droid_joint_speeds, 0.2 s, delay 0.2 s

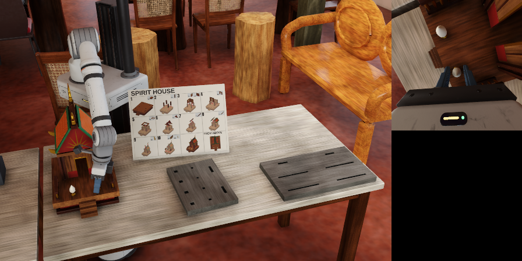R joints -56 64 74 -18 48 119, 460 502 78, 15 -18 -97, -77 -64 0, 32. Torso joints 608. Base. Camera 1240 1606 1105, -66 -54 -52, -62 79 -2

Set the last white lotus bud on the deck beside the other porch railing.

[0.01, -0.23, 0.08, 0.04, 0.15, -0.07, 0.71, 0.000, 0.000, 0.000, 0.00]
